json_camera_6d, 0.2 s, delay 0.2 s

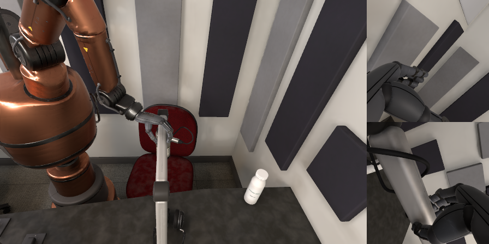R -78 60 674, 22 92 31, 98 -21 -5, 27, tips 13 26 103, 18 65 105, 4 66 105, -11 68 102. L -418 -639 901, 87 39 -29, -46 44 -77, 81, tips 13 10 103, 18 -89 104, 3 -89 105, -11 -90 102. Camera 1745, 6 -78 -62
{"right": {"position": [-0.078, 0.060, 0.674], "rotation": [-0.016, -0.317, 0.948, 0.976, -0.212, -0.055], "gripper": 0.027, "thumb": [0.013, 0.026, 0.103], "index": [0.018, 0.065, 0.105], "middle": [0.004, 0.066, 0.105], "ring": [-0.011, 0.068, 0.102]}, "left": {"position": [-0.418, -0.639, 0.901], "rotation": [0.171, -0.805, -0.568, -0.460, 0.444, -0.769], "gripper": 0.081, "thumb": [0.013, 0.010, 0.103], "index": [0.018, -0.089, 0.104], "middle": [0.003, -0.089, 0.105], "ring": [-0.011, -0.090, 0.102]}}

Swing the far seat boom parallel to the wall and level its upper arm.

{"right": {"position": [-0.079, 0.059, 0.672], "rotation": [-0.010, -0.316, 0.949, 0.977, -0.205, -0.058], "gripper": 0.029, "thumb": [0.013, 0.023, 0.103], "index": [0.018, 0.067, 0.105], "middle": [0.004, 0.068, 0.105], "ring": [-0.010, 0.070, 0.102]}, "left": {"position": [-0.418, -0.638, 0.900], "rotation": [0.171, -0.805, -0.568, -0.460, 0.445, -0.768], "gripper": 0.081, "thumb": [0.013, 0.010, 0.103], "index": [0.018, -0.089, 0.104], "middle": [0.003, -0.089, 0.105], "ring": [-0.011, -0.090, 0.102]}}
